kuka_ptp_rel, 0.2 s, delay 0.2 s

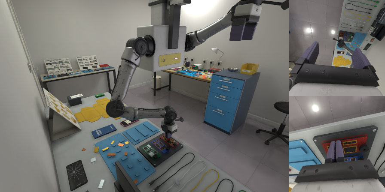R joints 5 35 -58 113 22 -85 -30, 253 -154 838, 0 0 -100, 100 0 0, 2. L joints 117 6 -92 76 116 -97 71, 508 -52 1435, 0 0 -100, 0 -100 0, 94. Torso joints 528. Base. Camera 752 -704 1449, -74 54 -40, 59 80 -2

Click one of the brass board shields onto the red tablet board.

R: PTP_REL {A1 0.04, A2 0.23, A3 -0.01, A4 0.03, A5 0.14, A6 0.13, A7 -0.27}
R: GRIP(6.1)
